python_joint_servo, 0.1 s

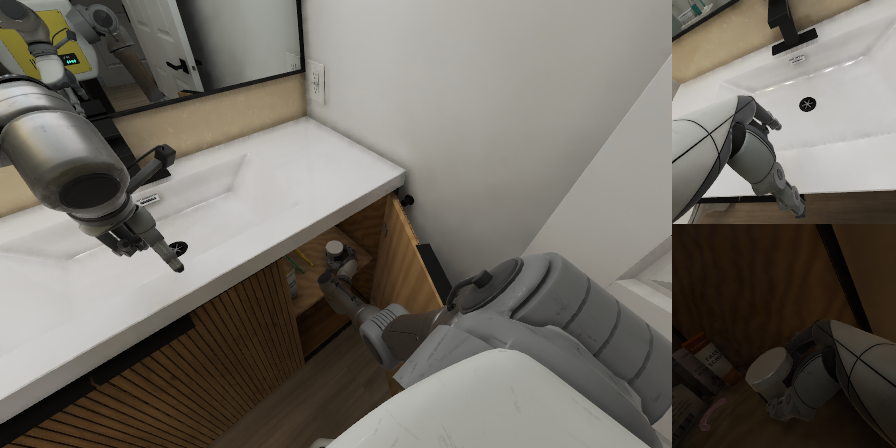R joints 19 10 10 42 79 36 15, 649 -506 26, 93 -13 -35, -11 -99 9, 61, tips 13 14 135, 25 92 136, 7 90 135, -11 43 66. L joints 95 38 -74 102 -106 90 -74, 552 -21 502, -14 -17 -98, -92 -34 19, 73, tips 9 10 133, 17 -111 135, 6 -47 81, -11 -43 72. Torso joints 619. Camera 118 -54 875, 54 -46 -70, -65 -76 0
right.servo_j([0.325, 0.167, 0.183, 0.729, 1.377, 0.632, 0.257])
right.gripper.move(0.061)
right.move_thumb(0.013, 0.014, 0.135)
right.move_index(0.025, 0.092, 0.136)
right.move_middle(0.007, 0.090, 0.135)
right.move_ring(-0.011, 0.043, 0.066)
left.servo_j([1.655, 0.665, -1.300, 1.782, -1.857, 1.565, -1.284])
left.gripper.move(0.073)
left.move_thumb(0.009, 0.010, 0.133)
left.move_index(0.017, -0.111, 0.135)
left.move_middle(0.006, -0.047, 0.081)
left.move_ring(-0.011, -0.043, 0.072)
torso.move(0.619)

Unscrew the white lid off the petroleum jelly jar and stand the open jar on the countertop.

right.servo_j([0.293, 0.152, 0.224, 0.819, 1.406, 0.597, 0.174])
right.gripper.move(0.046)
right.move_thumb(0.016, 0.052, 0.125)
right.move_index(0.024, 0.069, 0.133)
right.move_middle(0.006, 0.071, 0.131)
right.move_ring(-0.011, 0.045, 0.063)
left.move_index(0.017, -0.113, 0.135)
left.move_ring(-0.012, -0.043, 0.072)
